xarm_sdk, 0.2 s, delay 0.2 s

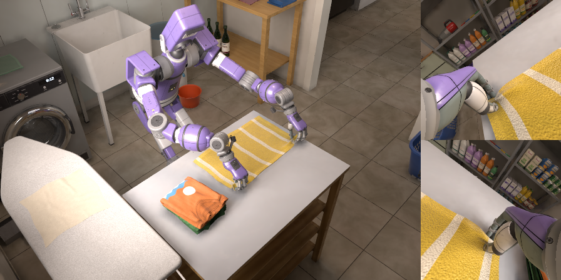R 729 -195 837, 0 1 -100, 100 0 0, 16, tips 15 28 125, 21 59 126, 4 59 126, -13 55 122. L 720 211 837, 0 -1 -100, -100 0 0, 15, tips 15 -29 125, 21 -58 126, 4 -61 126, -13 -59 122. Base. Camera 1480 -1016 2102, -56 49 -67, 68 73 -3
right.set_servo_cartesian([729.3, -195.0, 837.1, -179.9, -0.4, 89.9])
right.set_gripper_position(141)
right.move_thumb(14.8, 28.2, 125.3)
right.move_index(21.1, 59.4, 125.6)
right.move_middle(3.8, 58.8, 125.6)
right.move_ring(-12.8, 55.1, 122.1)
left.set_servo_cartesian([720.0, 211.4, 837.2, 179.8, -0.4, -90.2])
left.set_gripper_position(133)
left.move_thumb(14.6, -29.4, 125.1)
left.move_index(20.8, -57.9, 125.9)
left.move_middle(3.9, -60.8, 125.7)
left.move_ring(-12.8, -59.1, 121.7)
base.move(0.0, 0.0, 0.0)

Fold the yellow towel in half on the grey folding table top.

right.set_servo_cartesian([730.1, -195.5, 834.1, -180.0, -0.3, 89.9])
right.set_gripper_position(0)
right.move_thumb(14.8, 32.5, 124.2)
right.move_index(21.2, 49.9, 125.2)
right.move_middle(3.8, 49.2, 125.1)
right.move_ring(-12.8, 47.7, 121.5)
left.set_servo_cartesian([720.7, 212.0, 834.8, 179.7, -0.3, -90.1])
left.set_gripper_position(0)
left.move_thumb(14.5, -38.1, 124.4)
left.move_index(20.9, -47.9, 125.1)
left.move_middle(3.8, -51.7, 125.4)
left.move_ring(-12.8, -50.0, 121.8)
